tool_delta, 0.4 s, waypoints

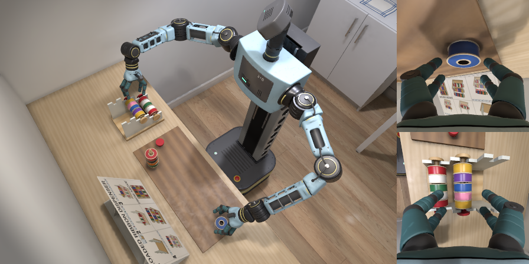R -277 1147 912, -1 92 -40, -78 -26 -57, 66, tips 19 -41 131, 19 41 131, -19 41 131, -19 -41 131. L 143 1286 313, -64 76 -1, 2 0 -100, 72, tips 19 44 131, 19 -44 131, -19 -44 131, -19 43 131. Base. Camera 1333, 3 86 52, 100 -4 0

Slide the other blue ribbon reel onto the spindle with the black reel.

R499500500500501499499t500500500m500501500r500499500 L505500505500500500496t500494500i500506500m500505500r500494500 B500500500
